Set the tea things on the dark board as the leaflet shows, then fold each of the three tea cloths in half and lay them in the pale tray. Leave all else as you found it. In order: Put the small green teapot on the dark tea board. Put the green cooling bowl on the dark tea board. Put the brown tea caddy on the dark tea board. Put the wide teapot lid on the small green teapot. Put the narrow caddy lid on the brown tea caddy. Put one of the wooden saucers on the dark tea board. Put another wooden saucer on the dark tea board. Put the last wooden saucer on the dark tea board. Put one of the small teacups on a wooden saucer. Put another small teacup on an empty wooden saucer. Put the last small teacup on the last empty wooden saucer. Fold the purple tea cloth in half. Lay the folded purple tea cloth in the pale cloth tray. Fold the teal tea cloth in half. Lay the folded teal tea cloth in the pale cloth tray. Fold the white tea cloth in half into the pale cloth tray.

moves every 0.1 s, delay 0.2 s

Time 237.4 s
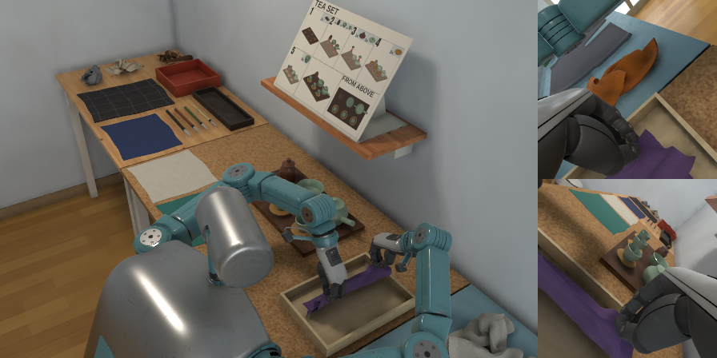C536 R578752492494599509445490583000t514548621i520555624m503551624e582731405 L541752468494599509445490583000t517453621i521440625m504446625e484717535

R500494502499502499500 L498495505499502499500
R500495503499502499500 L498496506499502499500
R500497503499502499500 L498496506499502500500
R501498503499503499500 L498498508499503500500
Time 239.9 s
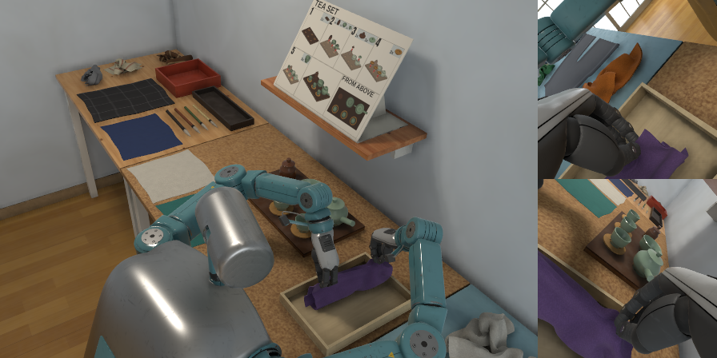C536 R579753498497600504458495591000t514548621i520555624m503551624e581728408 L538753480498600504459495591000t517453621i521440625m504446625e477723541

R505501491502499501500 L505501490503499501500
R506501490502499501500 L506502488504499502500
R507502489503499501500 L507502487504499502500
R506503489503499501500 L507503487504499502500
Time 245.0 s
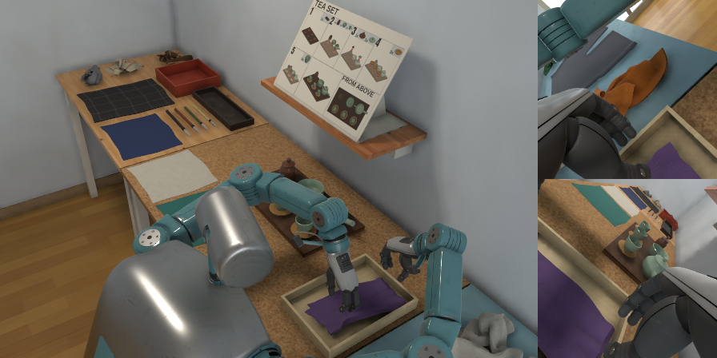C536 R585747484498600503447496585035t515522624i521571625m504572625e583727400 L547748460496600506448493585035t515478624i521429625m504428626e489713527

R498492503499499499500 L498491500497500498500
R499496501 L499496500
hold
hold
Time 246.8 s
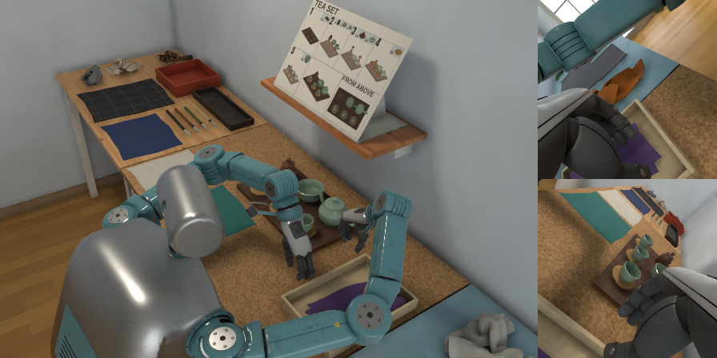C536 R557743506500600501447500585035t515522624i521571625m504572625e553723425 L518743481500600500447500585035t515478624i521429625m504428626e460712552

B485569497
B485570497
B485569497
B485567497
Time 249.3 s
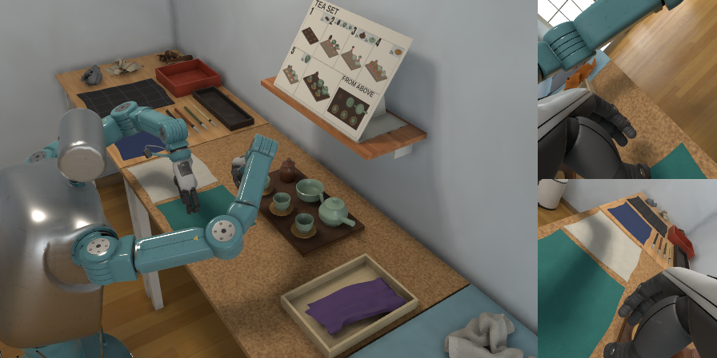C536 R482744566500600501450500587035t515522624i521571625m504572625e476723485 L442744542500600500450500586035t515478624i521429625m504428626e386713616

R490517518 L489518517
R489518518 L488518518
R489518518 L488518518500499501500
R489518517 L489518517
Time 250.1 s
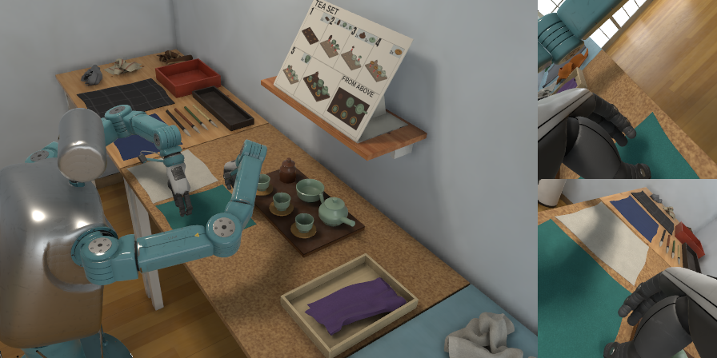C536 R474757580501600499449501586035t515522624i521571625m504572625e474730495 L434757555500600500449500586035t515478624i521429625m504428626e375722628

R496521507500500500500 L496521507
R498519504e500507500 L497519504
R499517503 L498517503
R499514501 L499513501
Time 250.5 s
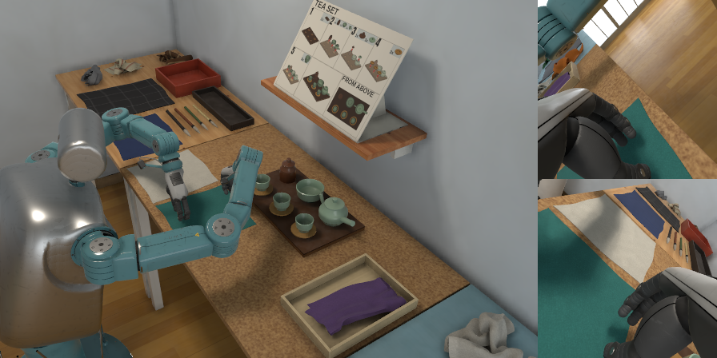C536 R471766584501600498448502586035t515522624i521571625m504572625e473734498 L431766560500600500449500586035t515478624i521429625m504428626e371728631

R499511501 L500511500
R500507500 L500508500
R500504500 L500505500
R500502500
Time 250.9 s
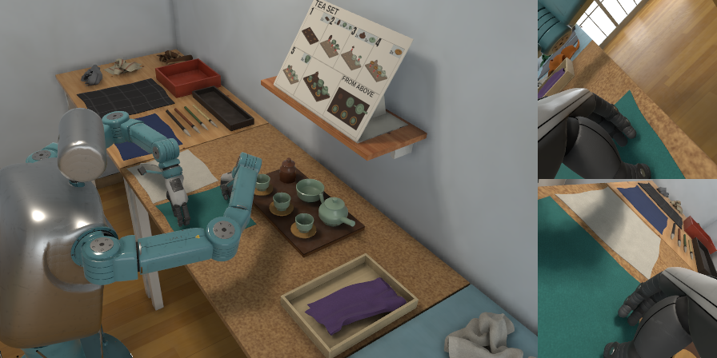C536 R470772585501600499449502586035t515522624i521571625m504572625e473736498 L430772560499600500449500586035t515478624i521429625m504428626e370731632

hold
hold
R500500500
R500502500 L500502500
R500504500 L500504500
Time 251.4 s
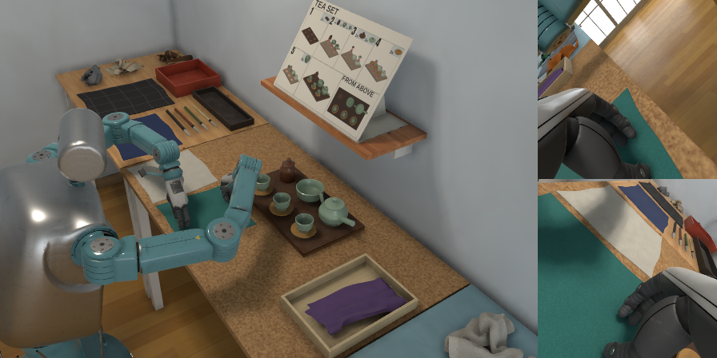C536 R470774585501600499449502586035t515522624i521571625m504572625e473737498 L430774560499600500449500586035t515478624i521429625m504428626e370732632

R500505500 L500505500
R500505500 L500505500
R500506499 L500506501
hold
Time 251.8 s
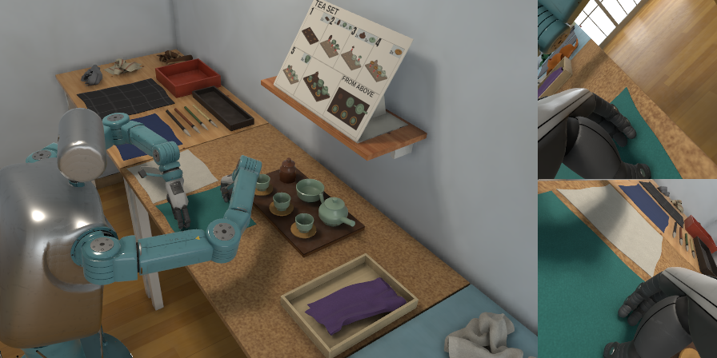C536 R470775585501600499449501586034t515522624i521571625m504571625e472738498 L431774560500600500449500586034t515478624i521429625m504429625e370732632

R501506499 L500505501m500499500
Lt501500500i501499500
Rm501501501
hold
Li500498501
Ri499501501
Lt500499501
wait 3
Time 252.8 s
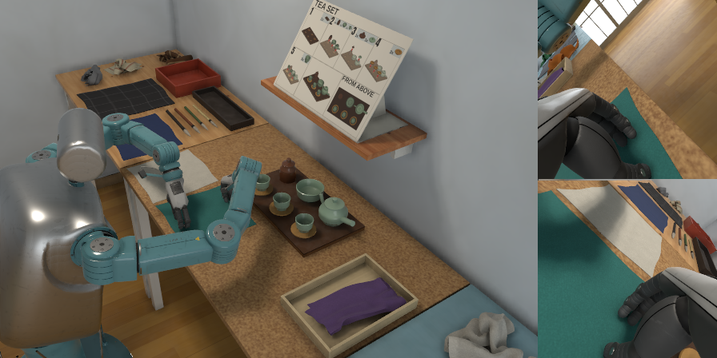C536 R470775585501600500449500586034t515522624i521571626m504571625e473738497 L431774560500600500449500586034t515478625i521429625m504429625e369733632

hold
Ri500502500 Lt501500500
R501506500499500500500 L500504501501500501500
Lt501500499i500497500
L500505500
Rt500505500i500495500m500495500 Lt500494499i500504500m500505500
Lt499496500
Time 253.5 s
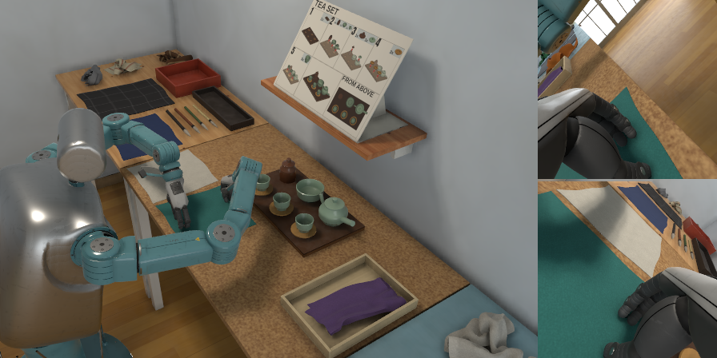C536 R470775585500600500449500586034t515522624i521571625m504571625e473738497 L431774560500600501449499586034t516477624i521429625m504428625e370732632

Ri500495500
Rt500506500i500493500m499500500 L499505502t500497500i500505500m500505500
Rt500506500 Lt500497500m500505500
R501507498t500506500i500497499m500501500 Lt500496500i500501500m500505500
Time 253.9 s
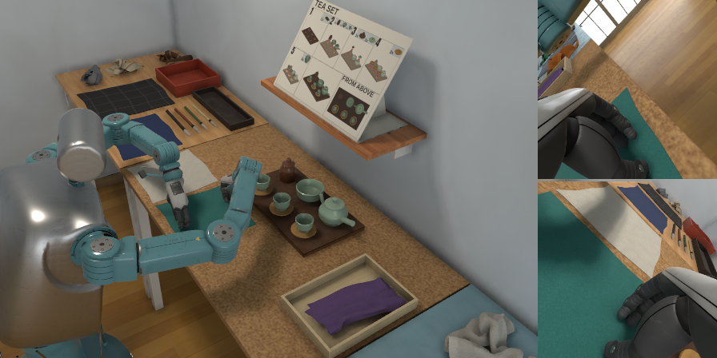C536 R470775585500600500448500586031t515524625i521569626m504569626e473738497 L431774560500600500449500586027t515473624i521431625m504432625e370733632

Rt500505500i500498499 Lt500497500m500505500
Rt500505500 Lt500497500m500505500
Rt500506500 Lt500497500m500505500
R501506499t500506499 Lt500497500i500501500m500505500
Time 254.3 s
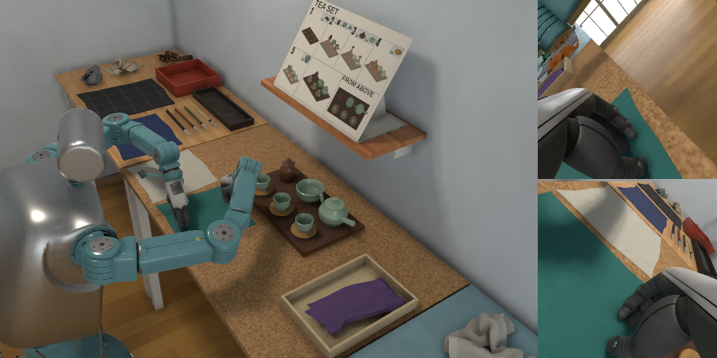C536 R470774585500600500449500586025t515530625i521569626m504570626e473738497 L431774560500600500449500586020t515469624i521430626m504439625e370733632

Ri500495499m500497499 Lt500496500m500505500
Rt502515495i499489497m500493498 Lt500496500m500505500
Rt503524491i499484495m500490497 Lt500496500m500504500
Rt503527489i499485495m500491497 L499506502t500496500m500501499
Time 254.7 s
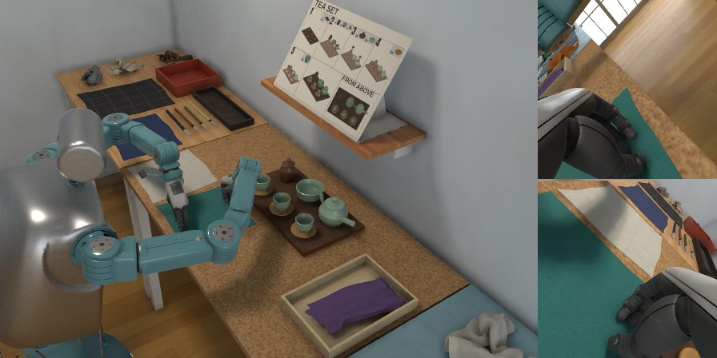C536 R470775585501600500449501586021t515532625i521566625m504570625e473738497 L431774560500600500449500586014t515466624i521431626m504443626e370733632

Rt502518492 Lt500496500
R500506501 Lt500496500
Rt502516493i500489496 L499505502t500496500
Rm500499500 Lt500496500
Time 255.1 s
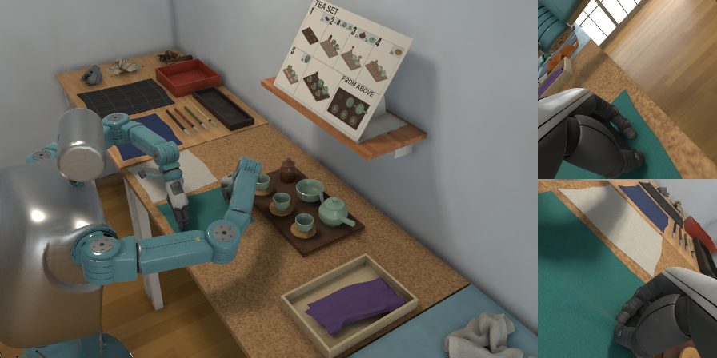C536 R470775585501600499449501586000t516544621i520558623m504560622e473738497 L431774560500600500449500586009t516461624i521430626m504444625e370733632

Rm500498500 Lt500495500
Rt502516493i499488496 Lt499495500
L500506502
Rt502517492m500499500 Lt500497499i500503500m500501500
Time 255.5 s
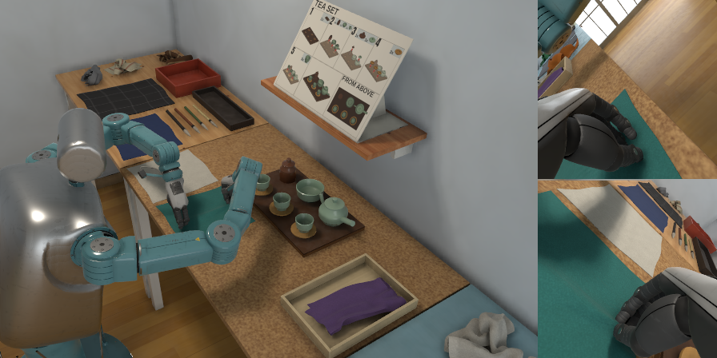C536 R470775585500600500449501586000t516545621i521559624m504559622e473738497 L431774560500600500449500586004t516456625i521430626m504444625e370733632

Ri500487495 Lt501489495i500510498m500505499
Rm500499500 Lt503478490i500518495m500509496
L499505502t503477489i499520494m501510496
Rt502517492 Lt501484493i499517495
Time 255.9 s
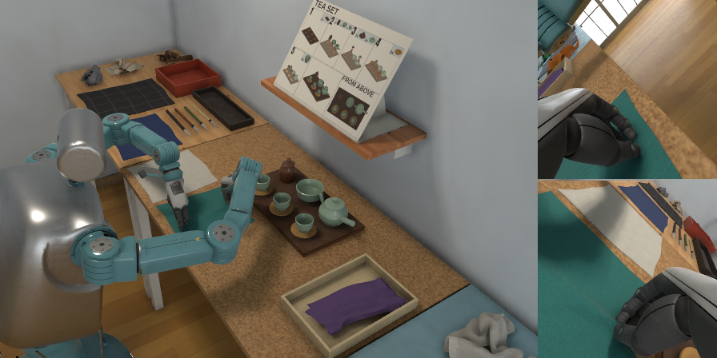C536 R470775585500600500449500586000t516545622i521558624m504558622e473738497 L431774560500600500449500586000t515452623i521431626m504445625e370733632

L499506502t498511505i500498501m500500503
Lm499500503
Rt502518492 Lm499501502
L499506502t499497499i500506499m500500499
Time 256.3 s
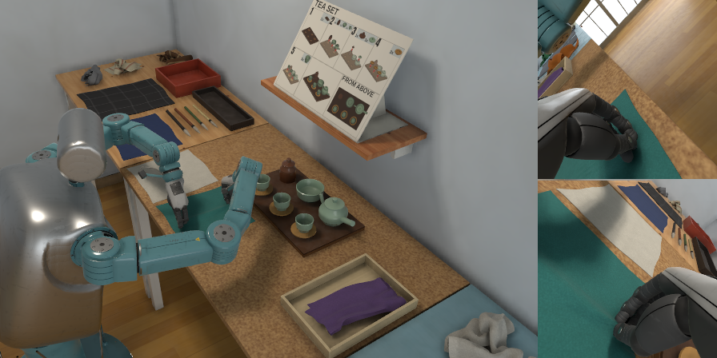C536 R471775585500600500449500586000t516545622i521558624m504557622e473738497 L431775560500600500449500586000t517443621i521434625m505452623e370733632

Lt501486494i499512497m501502498
Ri499486495m500499500 Lt502478489i499517495m501505496
hold
hold
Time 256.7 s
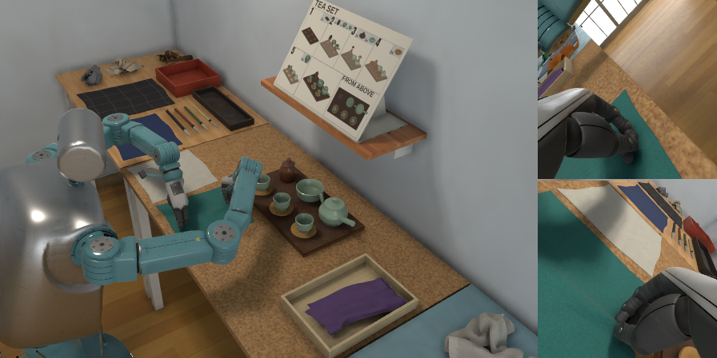C536 R471775585500600500449500586000t516546622i521559624m504557622e473738497 L431775560500600500449500586000t517444622i521434625m505453624e370733632

Lm500503498
Rm500499500 Lt501485492
L500500501500500500500
Ri499485495 L500500502501500501500
Rt502518492 L499499502t501488494i500515495m500500499
L500498501t500506501i500506498m499489503
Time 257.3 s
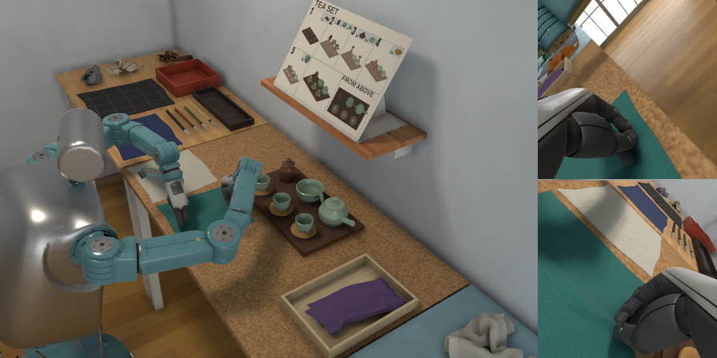C536 R471775585500600500449500586000t516546622i522558624m504556622e473738497 L431774560500600500449500586000t517442621i521435625m505456622e370733632

Rt502518492m500499500 L500497501t499527504i500496500m499481504
Rt502518491i498485494 L500498502t499535503i499491500m500476504
Rt502519491m500499500 Lm500483501
Lt499518500m500487500
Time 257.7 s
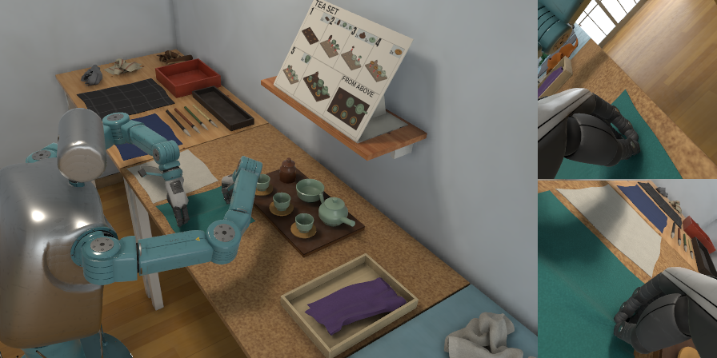C536 R471775585501600500449500586000t516547622i522558625m504555622e473738497 L430773560499600501449499586002t516456624i521434625m504443625e370732632

hold
L501502501
hold
hold
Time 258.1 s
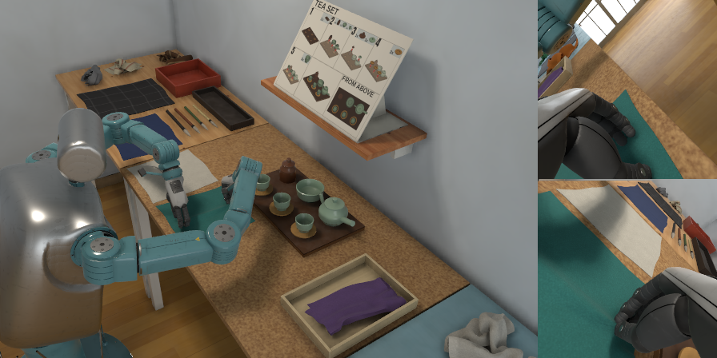C536 R470775585500600500449500586000t516547622i521558625m504555622e473738497 L430773561499600501449499586038t515480624i521427625m504427625e370732632

L500502500
hold
hold
L501501501
hold
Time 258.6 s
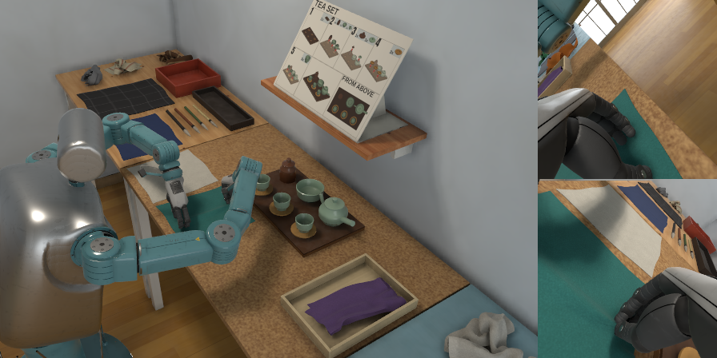C536 R470775585500600500449500586000t516547622i521558625m504555622e473738497 L430774561499600501449499586039t515480624i521426625m504426625e370732632

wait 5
L501501501
hold
hold
hold
L500502500
L501503499499499499500
L501505498
L501506499
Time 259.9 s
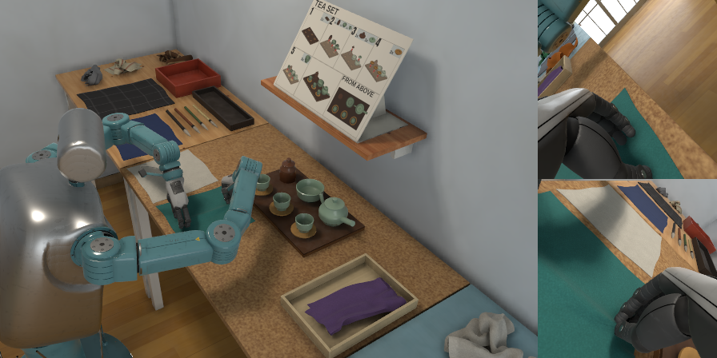C536 R470775585500600500449500586000t516547622i521558625m504555622e473738497 L430774561499600501449499586039t515480624i521426625m504426625e370733632

Li501498501
Ri499484493
Lt500498500i501497501
L500505500
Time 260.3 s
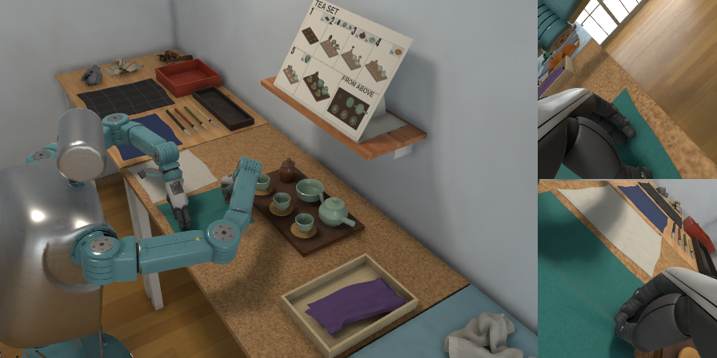C536 R470775585501600500449500586000t516547622i521558625m504555622e473738497 L431775560500600500448500585040t515482624i521428625m504427625e369733632

Ri498487495m500498500 Lt500497500i500496501
Rt504514493i498488495m500498499 Li500496501
R501501500500500500500t501493504i499501501m500500502 L501500500t500497500i500495501
Rt501494504i499499501m500499502
Rt501496503i499499501 L501501500
